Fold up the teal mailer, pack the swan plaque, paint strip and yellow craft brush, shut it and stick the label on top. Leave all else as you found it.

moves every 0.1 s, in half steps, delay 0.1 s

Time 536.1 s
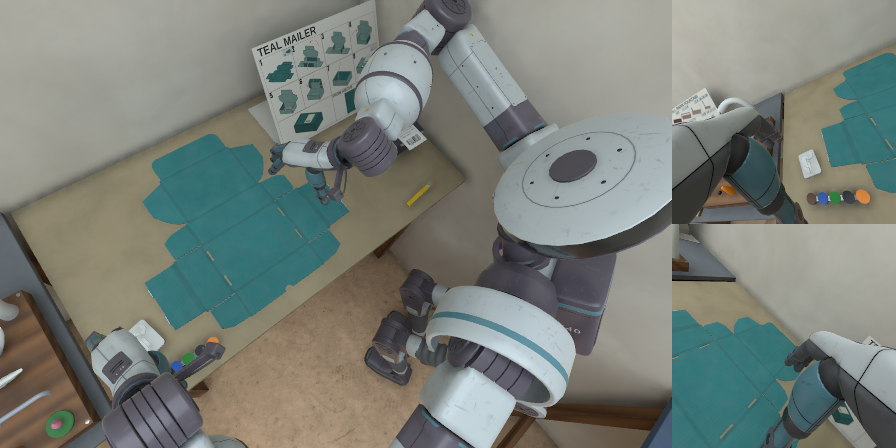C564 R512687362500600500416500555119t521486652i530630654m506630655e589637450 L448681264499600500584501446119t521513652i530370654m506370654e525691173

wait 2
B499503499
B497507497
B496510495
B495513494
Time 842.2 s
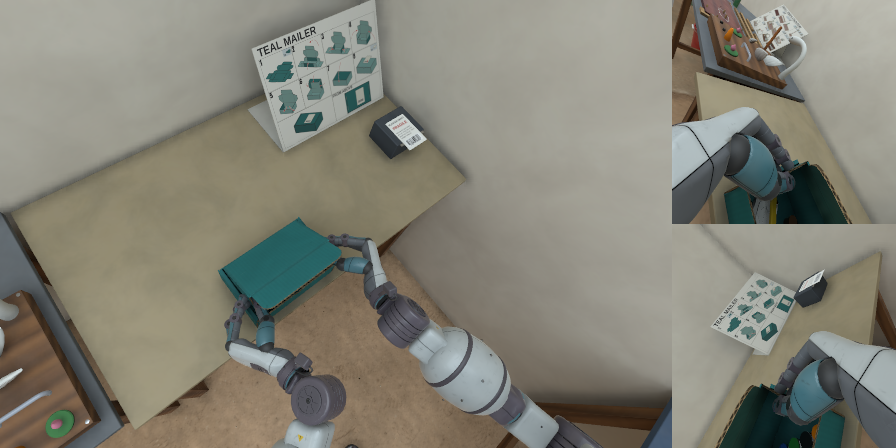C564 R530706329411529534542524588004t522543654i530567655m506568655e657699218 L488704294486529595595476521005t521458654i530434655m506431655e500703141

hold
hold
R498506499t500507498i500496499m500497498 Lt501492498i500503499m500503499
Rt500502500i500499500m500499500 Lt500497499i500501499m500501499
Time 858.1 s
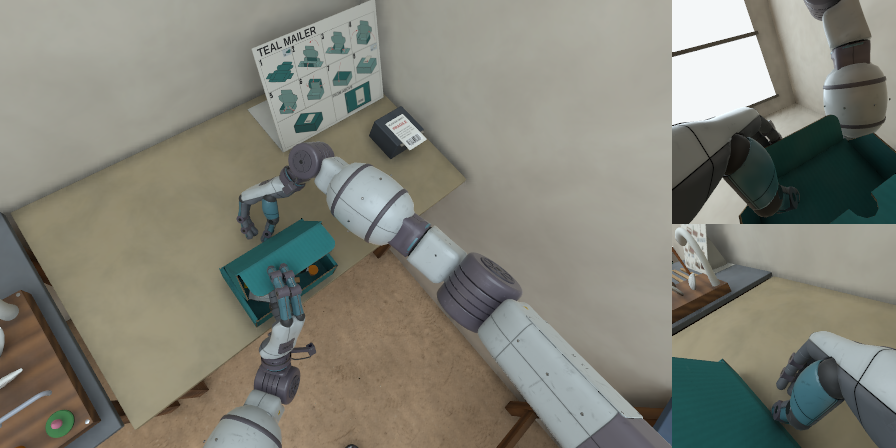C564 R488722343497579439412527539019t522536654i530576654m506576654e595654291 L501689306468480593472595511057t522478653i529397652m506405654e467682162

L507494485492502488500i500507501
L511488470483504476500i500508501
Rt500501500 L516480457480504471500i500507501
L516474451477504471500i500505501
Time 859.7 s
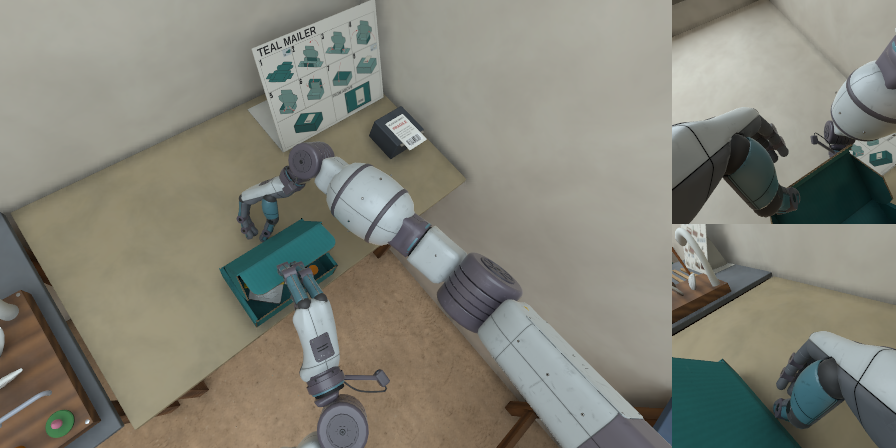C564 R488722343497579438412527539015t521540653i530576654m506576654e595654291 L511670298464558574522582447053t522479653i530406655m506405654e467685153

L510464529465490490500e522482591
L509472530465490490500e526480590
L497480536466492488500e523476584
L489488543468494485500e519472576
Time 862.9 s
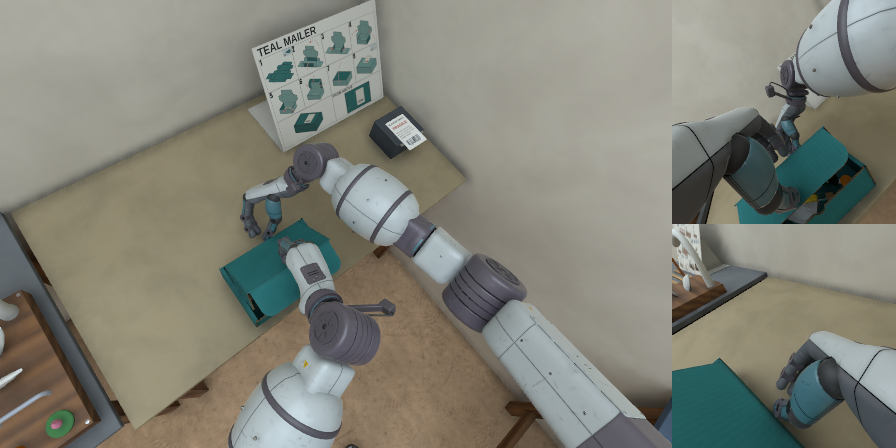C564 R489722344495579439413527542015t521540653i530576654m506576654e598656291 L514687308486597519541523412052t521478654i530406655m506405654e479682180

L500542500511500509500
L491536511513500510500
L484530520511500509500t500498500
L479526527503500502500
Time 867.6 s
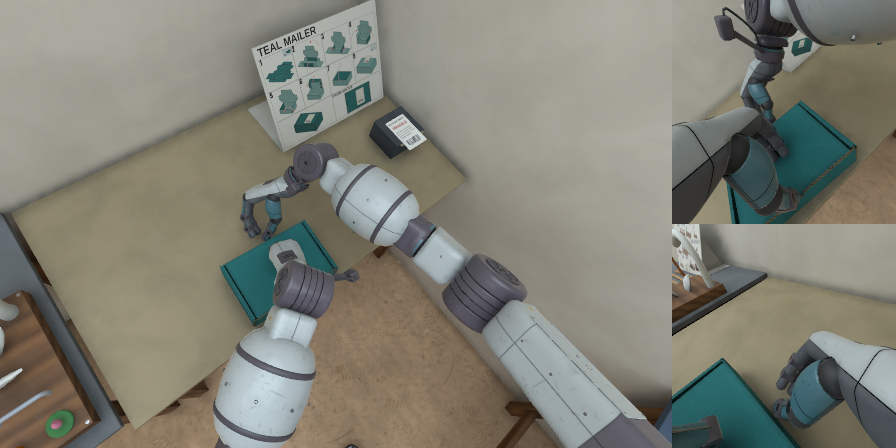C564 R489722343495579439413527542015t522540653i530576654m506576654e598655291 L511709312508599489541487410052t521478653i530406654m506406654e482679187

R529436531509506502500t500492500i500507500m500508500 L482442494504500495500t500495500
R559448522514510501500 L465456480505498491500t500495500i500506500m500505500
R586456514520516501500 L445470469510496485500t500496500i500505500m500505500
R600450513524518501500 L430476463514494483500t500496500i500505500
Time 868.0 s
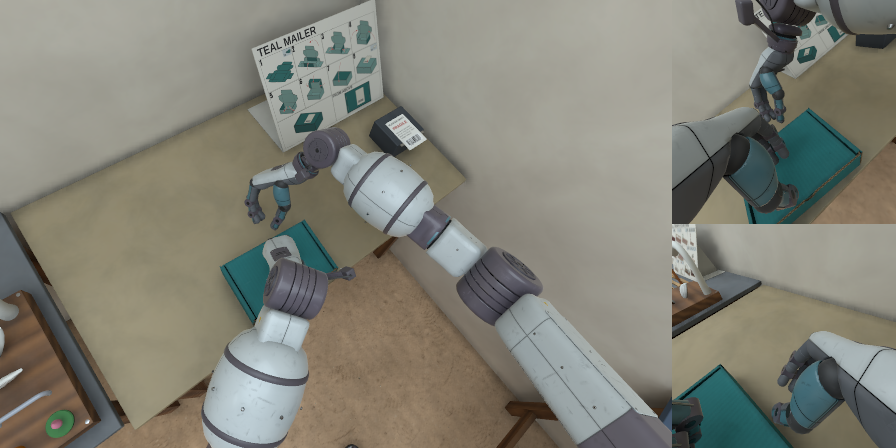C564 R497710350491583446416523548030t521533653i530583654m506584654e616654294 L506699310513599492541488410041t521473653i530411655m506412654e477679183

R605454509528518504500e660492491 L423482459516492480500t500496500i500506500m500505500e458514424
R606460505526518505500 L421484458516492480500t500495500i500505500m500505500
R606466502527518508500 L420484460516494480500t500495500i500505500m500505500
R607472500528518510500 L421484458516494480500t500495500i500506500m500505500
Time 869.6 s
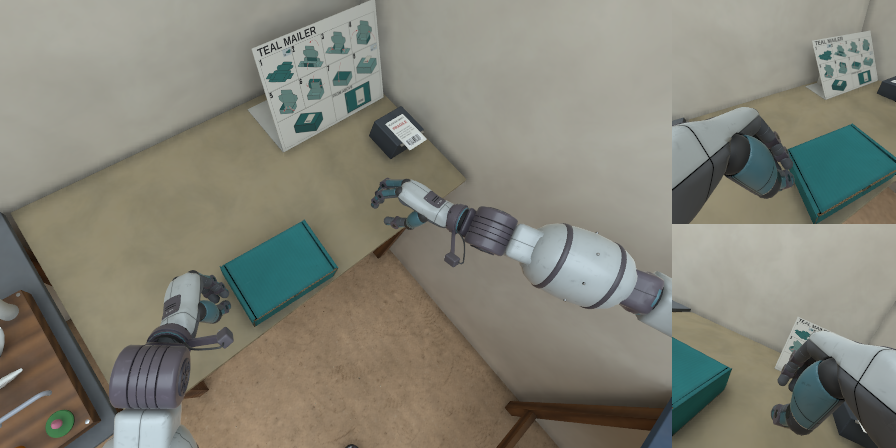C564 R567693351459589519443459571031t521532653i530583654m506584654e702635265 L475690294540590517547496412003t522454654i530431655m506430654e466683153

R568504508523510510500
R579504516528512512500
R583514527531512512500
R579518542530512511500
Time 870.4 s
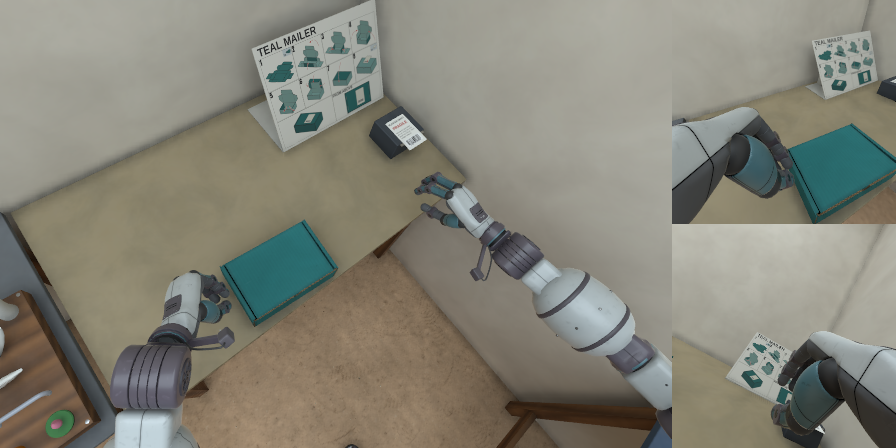C564 R595696364452568555461427556031t521532653i530583654m506584654e702664232 L475690294540590517547496412003t522454654i530430655m506430654e466683153

R537536598526510505500
R535538601525510504500
R530540600522510505500
R526536597519510505500
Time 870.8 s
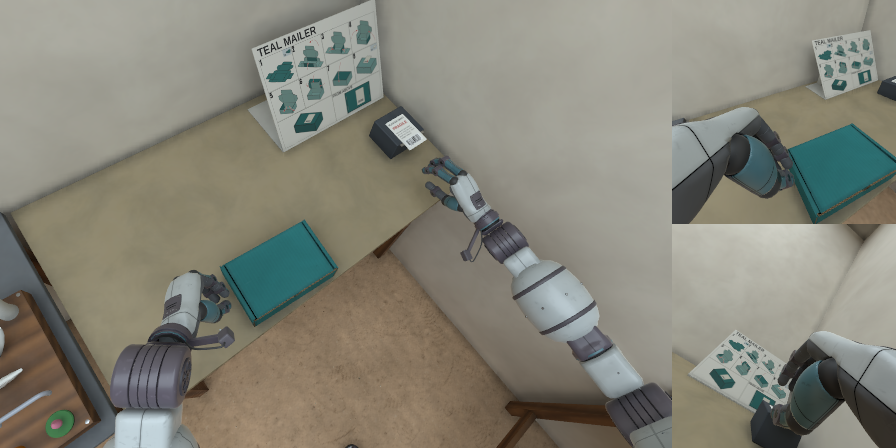C564 R603703384452554570468416543031t521532653i530583654m506584654e687677236 L475690294539590517547496412003t522454654i530430655m506430654e466683153

R523538587515508504500
R519538576512506501500
R512538568
R510536559
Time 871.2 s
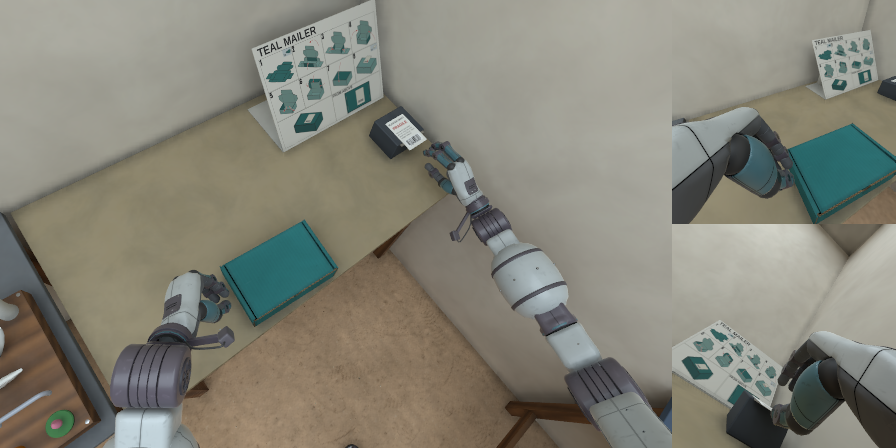C564 R607711403454544577472410534031t521532653i530583654m506584654e670681249 L475691294539590517547496412003t522454654i530430655m506430654e466683153

R505522535
R503508512
hold
R501498498
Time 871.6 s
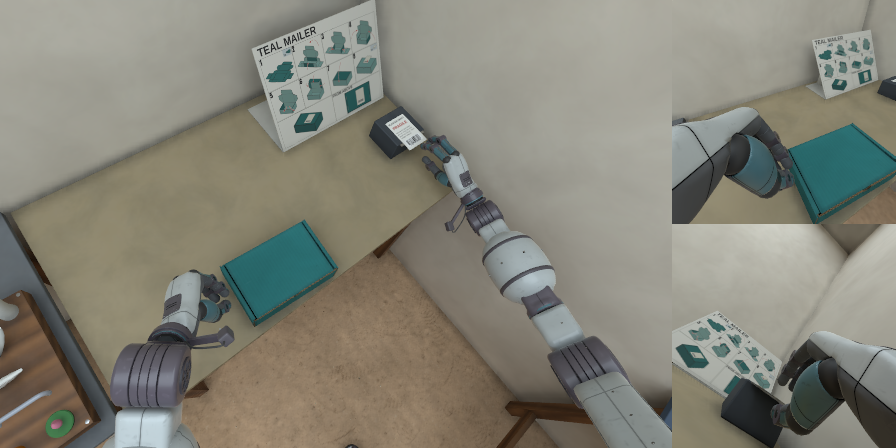C564 R608716411455543578472410534031t521532653i530583654m506584654e663679258 L475691294540590517547496412003t522454654i530430655m506430654e466683153

hold
hold
R499502502
L503502500
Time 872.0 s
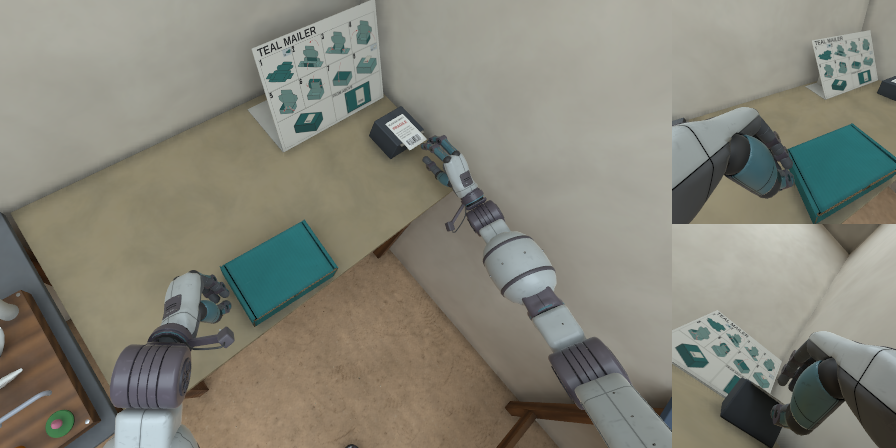C564 R608715411455544578472410534031t521532653i530583654m506584654e663679257 L475690294540590517547496412003t522454654i530430655m506430654e466683153

hold
hold
R500502500
R500502500
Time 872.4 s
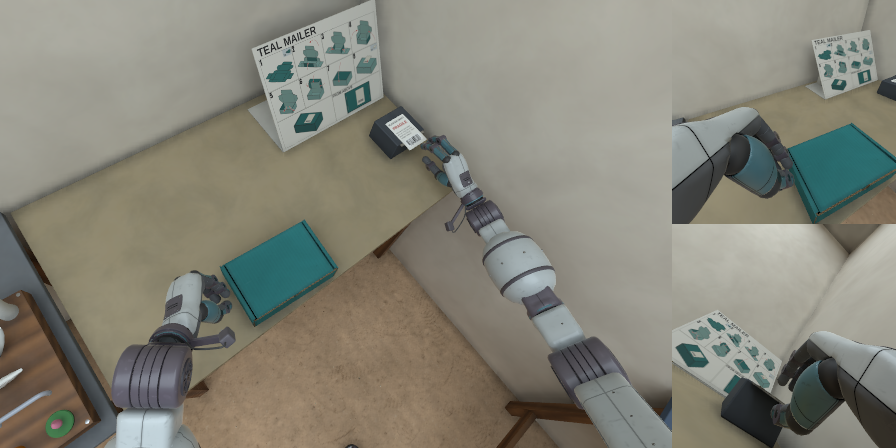C564 R608716411455544578472410534031t521532653i530583654m506584654e663679257 L475691294540590517547496412003t522454654i530430655m506430654e466683153

R491504505
R475508519499500502500
R468510528
R472506532
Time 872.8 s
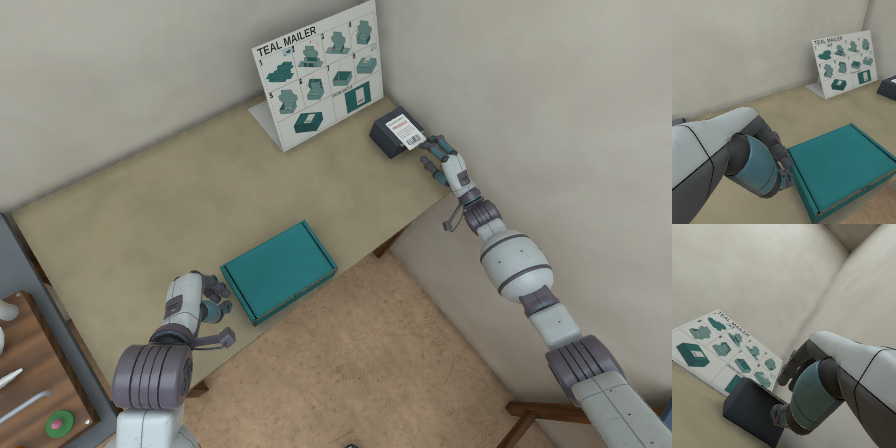C564 R605717413454543578473410534031t521532653i530583654m506584654e658679261 L475691294539590517547496412003t522454654i530430655m506430654e466683153

R481502531500502500500
R485500529
R488500521 L500498500
hold
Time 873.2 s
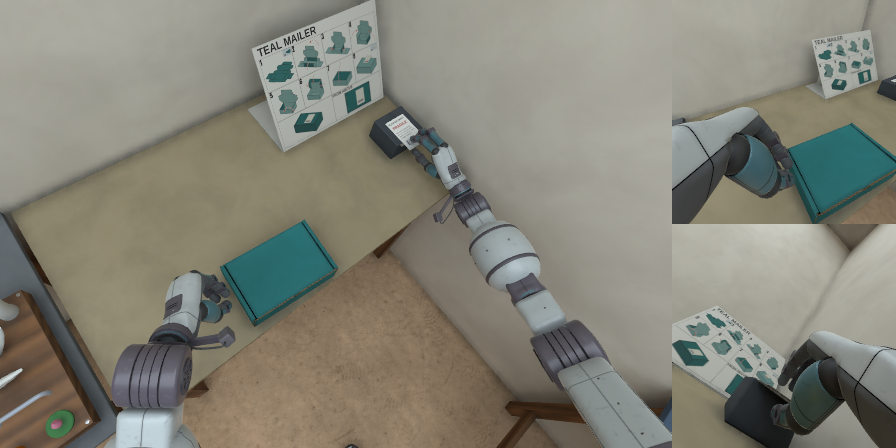C564 R601717419455543578473410534031t521532653i530583654m506584654e653677266 L475691294540590517547496412003t522454654i530430655m506430654e466683153

R498500503
hold
hold
hold
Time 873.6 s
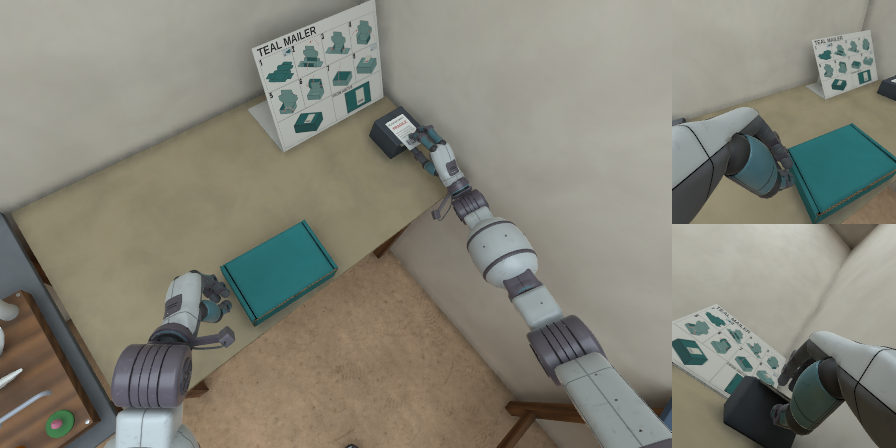C564 R600717420455543578473410534031t521532653i530583654m506584654e651676268 L475691294540590517547496412003t522454654i530430655m506430654e466683153

hold
hold
R501500498
hold
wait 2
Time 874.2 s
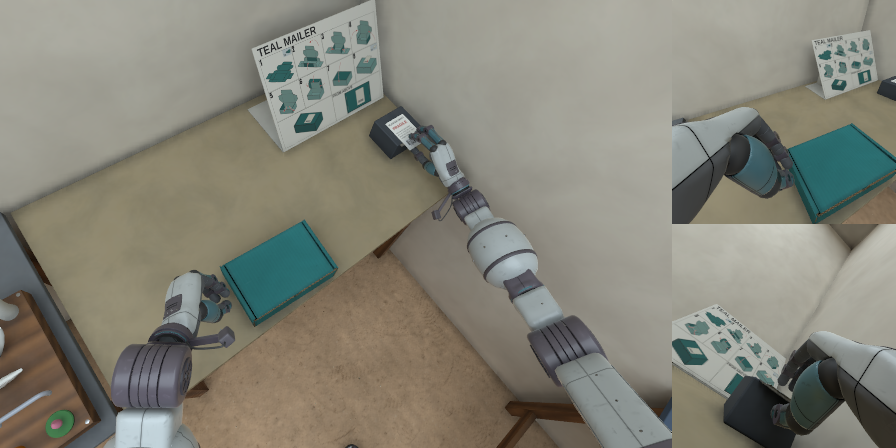C564 R600717420455543578473410534031t521532653i530583654m506584654e652676268 L475691294540590517547496412003t522454654i530430655m506430654e466683153

Rt500502500i500499500m500499500
Rt500505500i500496500m500496500
hold
Rt500504500i500496500m500496500
Rt500503500i500496500m500496500
Rt500503500i500496500m500496500
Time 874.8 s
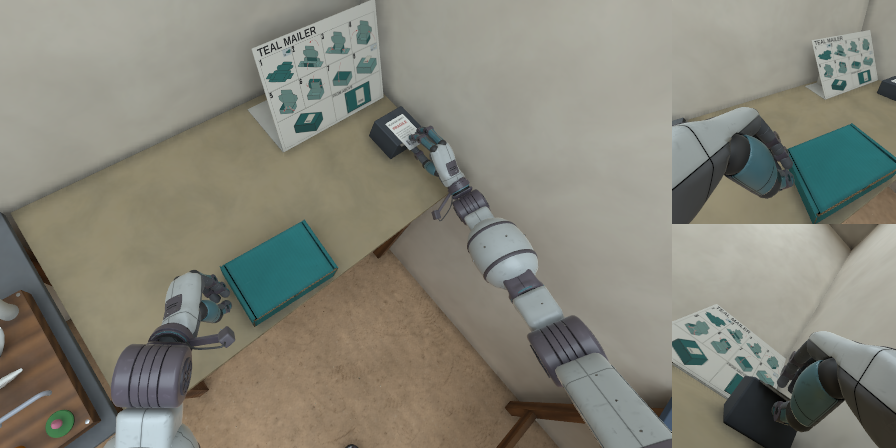C564 R600717420455543578473410534022t522537653i530579654m506580654e652676268 L475691294540590517547496412003t522454654i530430655m506430654e466683153

Rt500503500i500496500m500496500
Rt500503500i500496500m500496500
Rt500503500i500496500m500496500
Rt500503500i500496500m500496500
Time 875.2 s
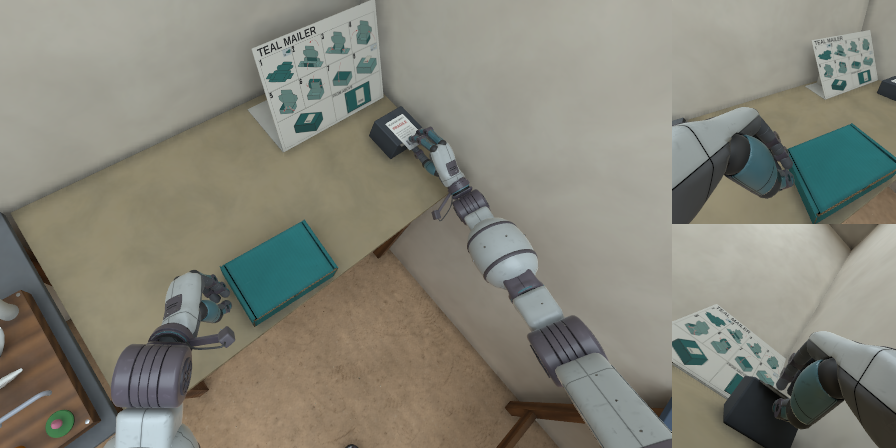C564 R600717420455543578473410534013t522540653i530574654m506575654e652676268 L475691294540590517547496412003t522454654i530430655m506430654e466683153

Rt499504500i500495500m500496500
Ri500495500m500495500
Rt500504500i500501500m500495500
Rt500504500i500501500m500495500
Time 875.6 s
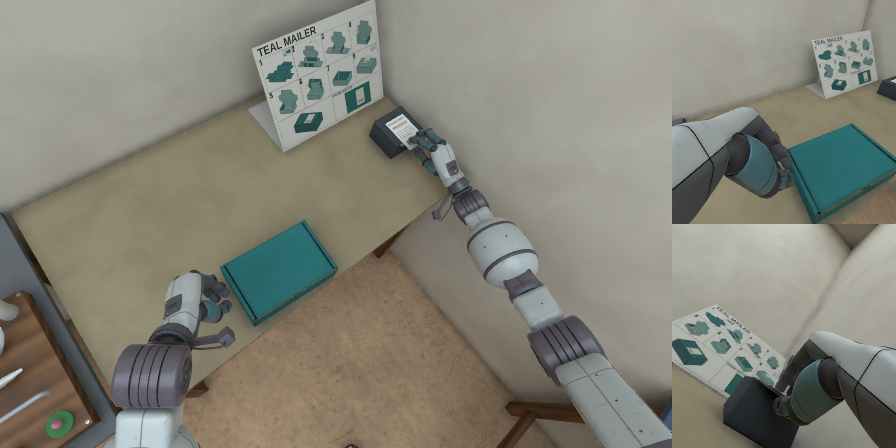C564 R600717420455543578473410534004t521545653i530569655m506570654e652676268 L475691294540590517547496412003t522454654i530430655m506430654e466683153

Rt500504500m499500500
Rt500505500
R499500502t500502499i500498499m500498499 L500500500
Rt501506498i500494498m501495498
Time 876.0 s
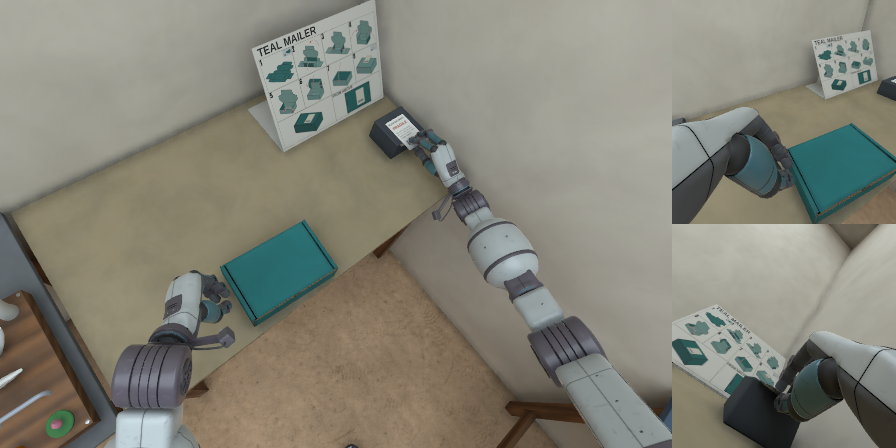C564 R600717420455543578473410534002t521548654i530571655m505569655e652677268 L475691294540590517547496412003t522454654i530430655m506430654e466683153

Rt502512495i500490496m501492497
R500502500t502517494i499488496m501492497
R504500495t502516494
R509496489
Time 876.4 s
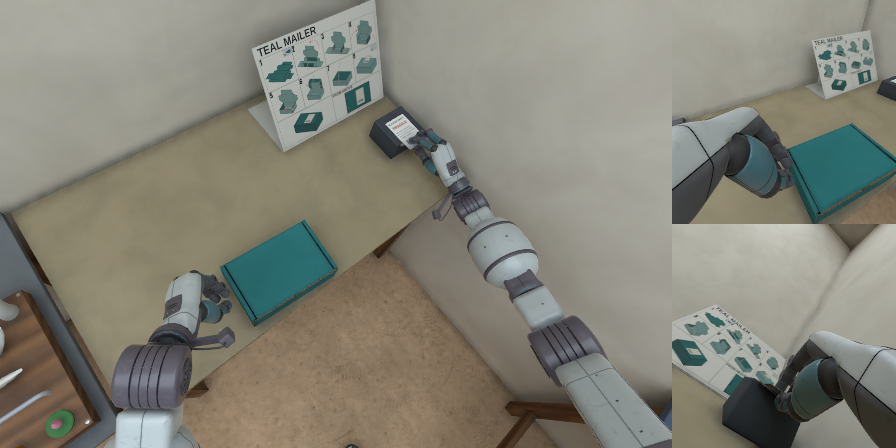C564 R600716420455543578473410534000t521550652i530568654m506567655e652676268 L475691294540590517547496412003t522454654i530430655m506430654e466683153

R511486486i500490496m500492496
R512474482t502514495
R510456485
R505448491
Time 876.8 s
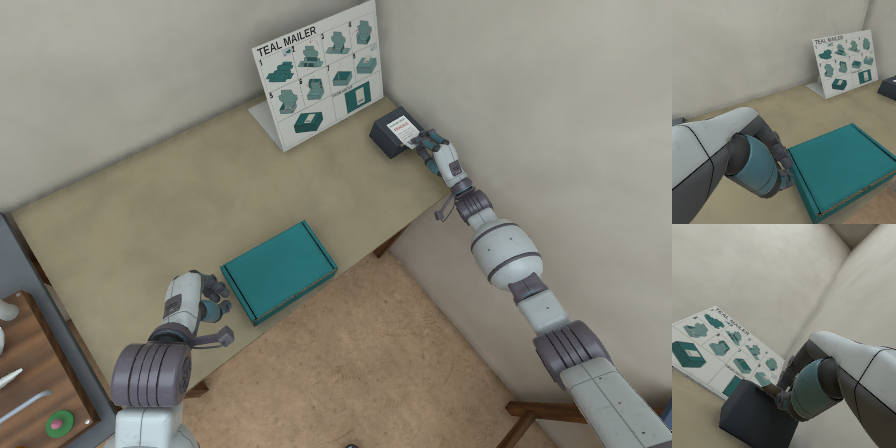C564 R602714418455544578473410535000t521551652i530567654m506566654e656677264 L475691294540590517547496412003t522454654i530430655m506430654e466684153

R502446497m500495497
R502448497
R501446496
R502446494
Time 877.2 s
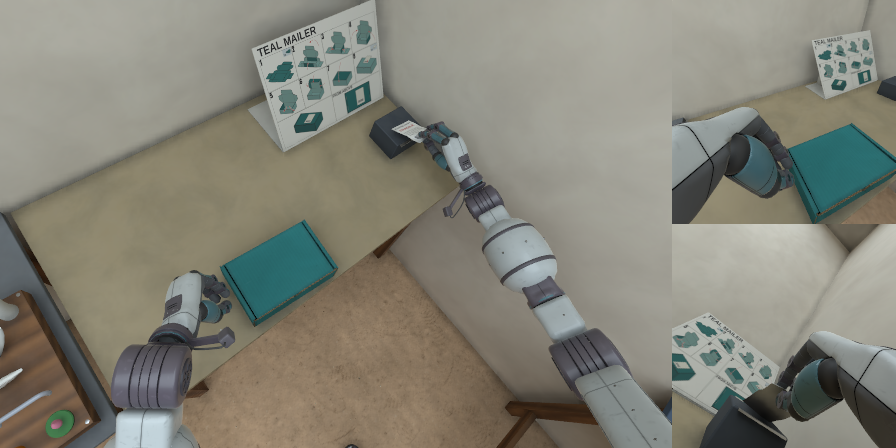C564 R603703417455544578473410535000t521551652i530567654m505565654e664676261 L475691294540590517547496412003t522454654i530430655m506430654e466683153

R502466497
hold
hold
hold
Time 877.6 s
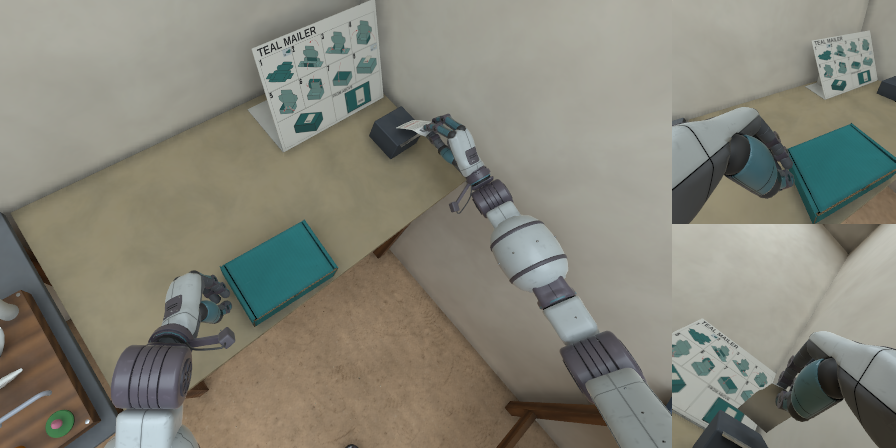C564 R603696416455544578473410535000t521551652i530567654m505565654e668675260 L475690293540590517547496412003t522454654i530430655m506430654e466683153

R500500500
hold
R501498498
hold
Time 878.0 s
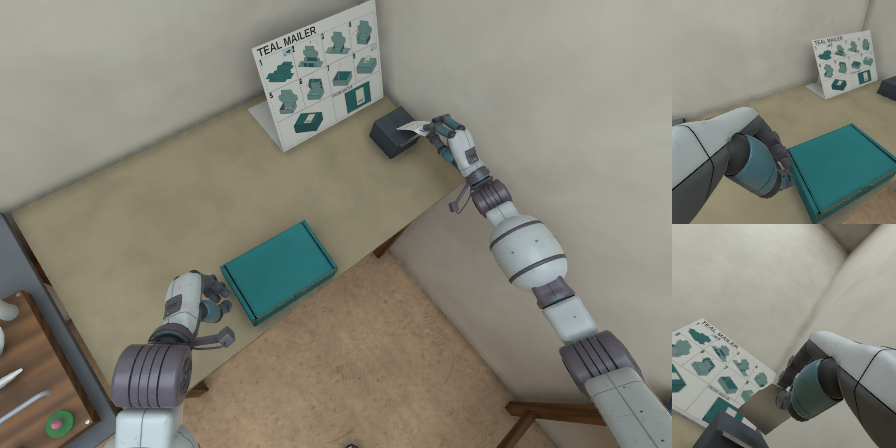C564 R603696416455543578473410535000t521551652i530567654m505565654e667675260 L475691294540590517547496412003t522454654i530430655m506430654e466683153

hold
hold
hold
Re513490506
R498500499e524480511
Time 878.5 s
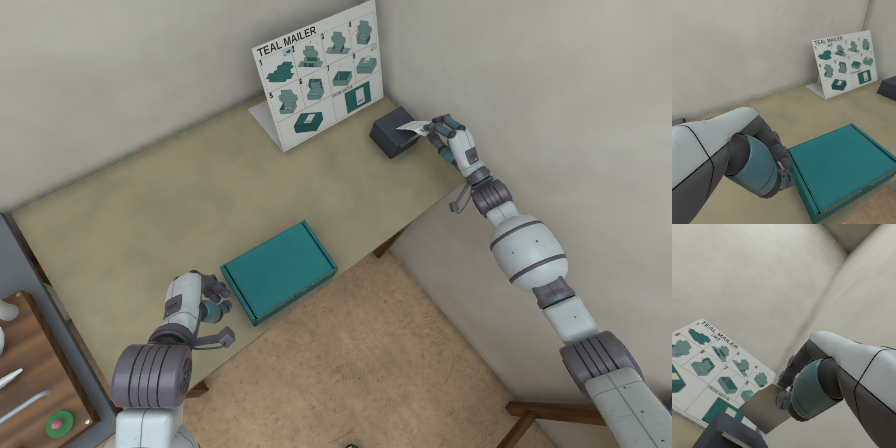C564 R603696416455543578473410535000t521551652i530567654m505565654e669674260 L475691294540590517547496412003t522454654i530430655m506430654e466684153

Re527474514
Re524472514
Re523470516
R498502499e523470516
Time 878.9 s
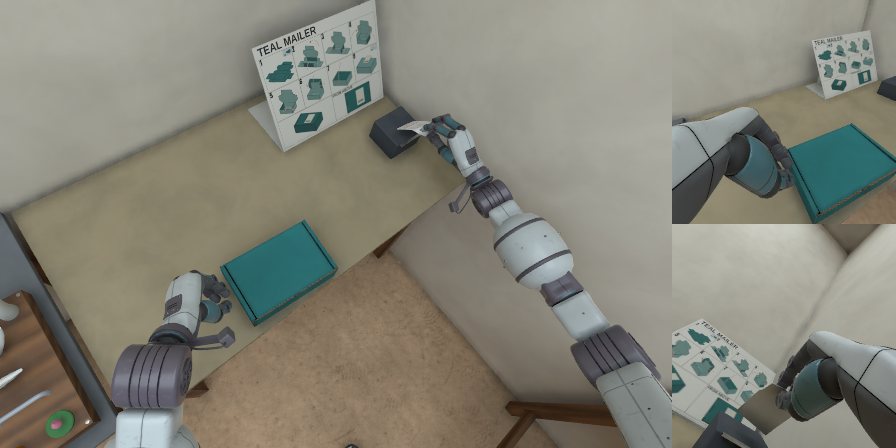C564 R603695416455543578473410534000t521551652i530567654m505565654e673670263 L475690294539590517547496412003t522454654i530430655m506430654e466684153

Rt500508498i500494498m501497499e522468517
Rt500508497e521466519
R500500500500498500500e519464521
R498502499t500508497e519464521
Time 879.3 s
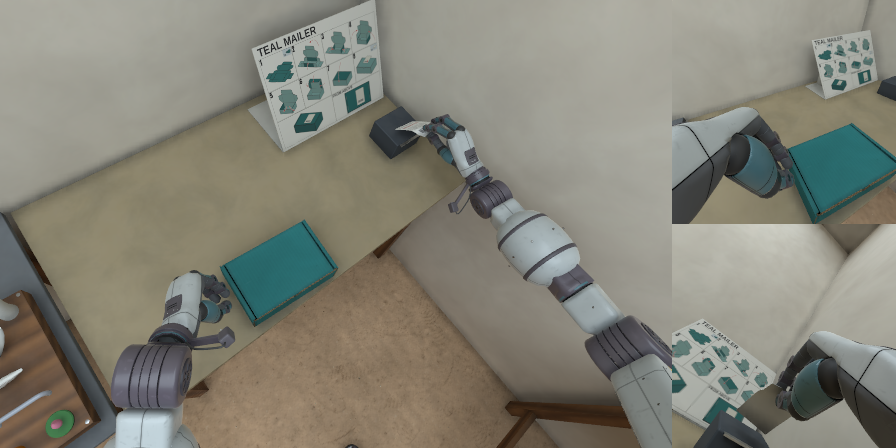C564 R603695416455543579473410534000t521551652i530567654m506566654e677664266 L475690294540590517547496412003t522454654i530430655m506430654e466684153

Re518462522
Re517458524
R500500500497500500500t500510497i499493497m500496498e514458524
R497502498t500511496i499492497e513460523
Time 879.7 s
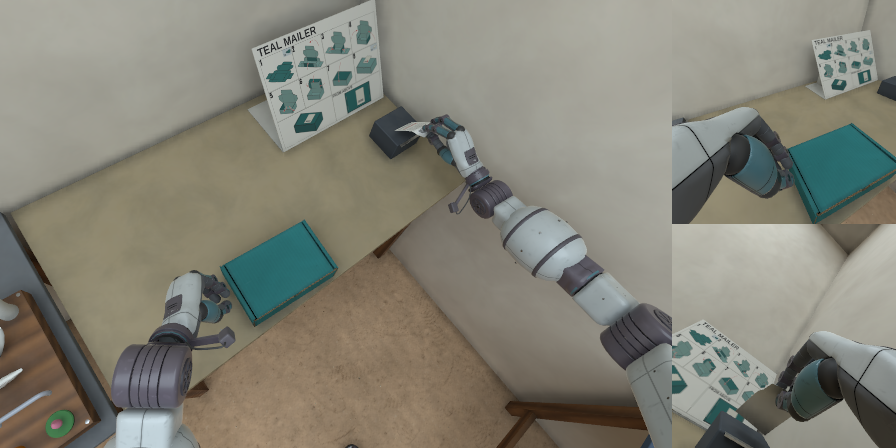C564 R603695416455543578473410534000t521551652i530567654m506566654e681656270 L475690294539590517547496412003t522454654i530430655m506430654e466684153

R472492478502500501500e512484504 L503502505498500499500
R440482453506502505500t501512496m500495498e507520478 L506502512
R420476437508502506500t501513495i500490496m501494497e503544461 L508500516498500499500
R415474433508502506500e495552458 L508500516498498499500
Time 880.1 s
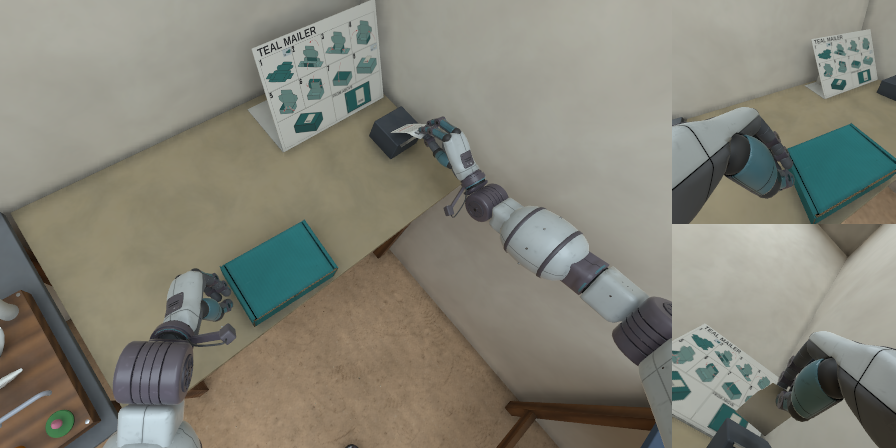C564 R595693410455540580476409533000t521551652i529567654m505565654e683656269 L476691295540590516547495412003t522454654i530430655m506430654e466683156

R418476430508502506500e491554457 L508502516498498499500
R423482426506502505500e488554454 L508502516498500499500
R428488423506502502500e486554450 L509502515498500499500
R429492419e485554448 L510500516498500499500
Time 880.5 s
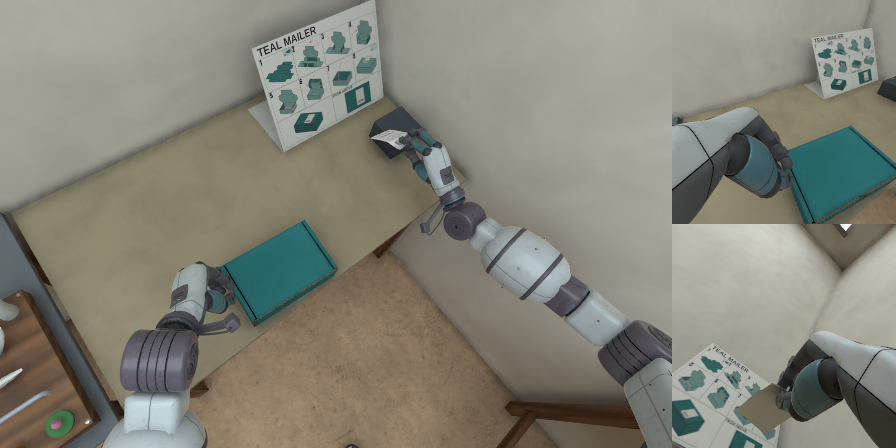C564 R580689397455536582479407530000t521551652i530567654m506565654e682664261 L477691298541590516547494412003t522454654i530430655m506430654e467683159

R433498414502500501500e483554444 L509504515497500498500
R436500414e482554442 L508502516
R437500412500500500500e477552441 L506498518
R437504412e473552440 L508504516500498497500
